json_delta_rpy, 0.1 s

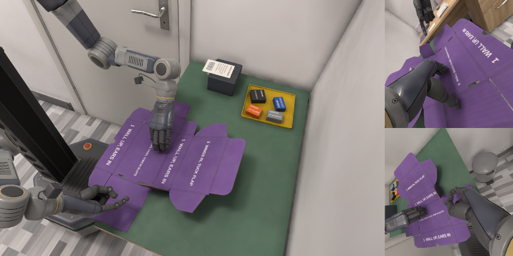R 472 -184 923, 5 92 -39, 75 -30 -59, 0, tips 33 78 95, 29 110 121, 6 40 64, -10 37 59, -22 38 54. L 512 69 835, 14 -1 -99, -4 100 -2, 94, tips 14 8 124, 20 -101 126, 4 -100 125, -12 -102 122, -28 -100 105. Base. Camera 779 -391 1605, -19 56 -81, 94 35 2

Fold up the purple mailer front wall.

{"right": {"position": {"x": -10.1, "y": -5.3, "z": -7.5}, "rotation": {"roll": -4.5, "pitch": -6.2, "yaw": 2.7}}, "left": {"grip": 0.82, "thumb": {"thumb_x": -0.1, "thumb_y": -3.0, "thumb_z": 1.0}, "index": {"index_x": -0.2, "index_y": 1.3, "index_z": 0.1}}}
